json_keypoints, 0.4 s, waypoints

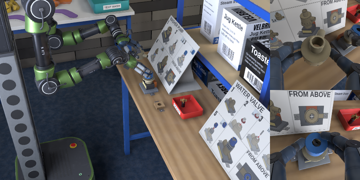R 583 -173 955, 78 -25 -57, -18 -97 18, 34, tips 0 -27 145, 12 19 145, -12 29 147. L 585 -5 977, 65 -48 -59, -59 -81 0, 48, tips 0 34 145, 12 -31 146, -12 -31 146. Base. Camera 54 -1584 1904, 25 78 -58, 95 -31 -1
{"right": {"points": [489.3, -142.9, 1023.5, 587.8, -147.1, 950.0, 578.2, -199.3, 959.9], "thumb": [0.0, -26.9, 144.8], "index": [11.5, 18.9, 144.7], "middle": [-11.5, 29.4, 146.8]}, "left": {"points": [506.2, 52.2, 1047.6, 564.6, -32.4, 977.0, 604.6, 22.4, 977.1], "thumb": [0.0, 33.8, 145.1], "index": [11.5, -31.2, 145.7], "middle": [-11.5, -31.1, 145.8]}, "base": [0.0, 0.0, 0.000]}

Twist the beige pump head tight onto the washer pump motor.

{"right": {"points": [489.3, -142.8, 1015.4, 586.5, -154.1, 943.2, 579.5, -192.0, 950.4], "thumb": [0.0, -18.9, 142.8], "index": [11.5, 18.8, 144.8], "middle": [-11.5, 17.7, 144.3]}, "left": {"points": [506.1, 52.2, 1047.7, 569.0, -26.3, 977.1, 600.1, 16.3, 977.1], "thumb": [0.0, 1.5, 134.8], "index": [11.5, -4.5, 137.0], "middle": [-11.5, -5.4, 137.4]}, "base": [0.0, 0.1, 0.000]}
